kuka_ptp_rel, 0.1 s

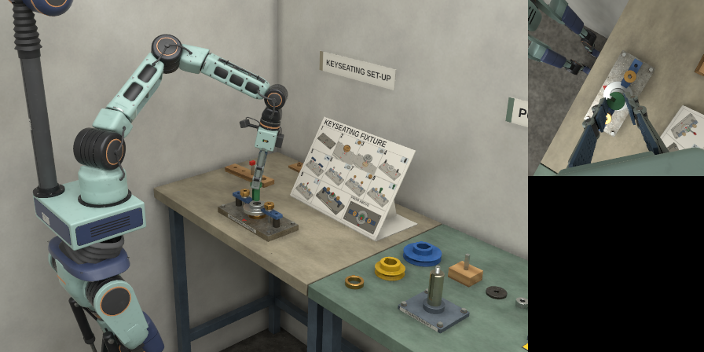R joints -24 52 -60 92 48 78 -3, 507 -93 148, -15 15 -98, 71 70 0, 37. Torso joints 424. Base. Camera -692 -1642 988, 57 72 -39, 78 -62 -1

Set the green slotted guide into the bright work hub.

PTP_REL {A1 0.05, A2 0.00, A3 0.19, A4 0.26, A5 0.29, A6 -0.52, A7 -0.27}
GRIP(26.9)
